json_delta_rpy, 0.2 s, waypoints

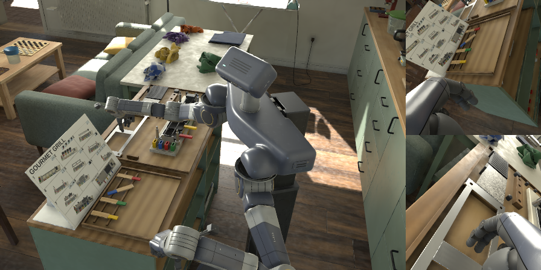R 437 -687 51, -1 -1 -100, -49 -87 2, 36, tips 15 23 124, 24 74 125, 6 73 125, -10 40 65, -21 40 58. L 362 308 231, -1 0 -100, -26 97 0, 66, tips 15 -6 125, 24 -88 126, 6 -87 125, -10 -40 66, -21 -39 59. Base. Camera 463 977 1154, -22 -79 -58, -97 25 3

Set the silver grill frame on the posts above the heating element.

{"right": {"position": {"x": 0.9, "y": 0.3, "z": -16.7}, "rotation": {"roll": -0.1, "pitch": -0.1, "yaw": 0.0}, "grip": 0.43, "thumb": {"thumb_x": 0.0, "thumb_y": -4.2, "thumb_z": 0.2}, "index": {"index_x": 0.0, "index_y": -0.2, "index_z": 0.0}, "middle": {"middle_x": 0.0, "middle_y": 1.0, "middle_z": 0.4}, "ring": {"ring_x": 0.3, "ring_y": 0.0, "ring_z": 1.3}, "little": {"little_x": 0.1, "little_y": -1.0, "little_z": 0.9}}, "left": {"position": {"x": -0.5, "y": -0.2, "z": 0.2}, "rotation": {"roll": 0.1, "pitch": 0.0, "yaw": 0.0}, "thumb": {"thumb_x": 0.2, "thumb_y": 0.8, "thumb_z": 0.0}, "index": {"index_x": 0.0, "index_y": -0.2, "index_z": 0.0}, "middle": {"middle_x": -0.1, "middle_y": 0.6, "middle_z": -0.1}, "ring": {"ring_x": -0.1, "ring_y": -0.2, "ring_z": -0.4}, "little": {"little_x": 0.2, "little_y": 0.1, "little_z": 0.0}}, "base": {"forward": -0.1, "left": -0.2, "turn_left": 0.0}}
